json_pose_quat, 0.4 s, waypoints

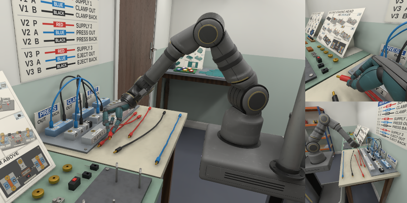R 486 167 64, -20 62 -76, 92 39 7, 0, tips 15 30 105, 14 45 106, 6 37 56. Base. Camera 173 791 402, 25 -92 -31, -96 -29 7
{"arm": {"position": [0.486, 0.167, 0.064], "rotation": [0.265, -0.509, -0.789, -0.219], "gripper": 0.000, "thumb": [0.015, 0.030, 0.105], "index": [0.014, 0.045, 0.106], "middle": [0.006, 0.037, 0.056]}, "base": [0.000, 0.000, 0.000]}

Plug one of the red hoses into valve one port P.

{"arm": {"position": [0.482, 0.203, 0.103], "rotation": [0.037, -0.454, -0.885, -0.094], "thumb": [0.013, 0.038, 0.102], "index": [0.016, 0.034, 0.102], "middle": [0.005, 0.037, 0.056]}}
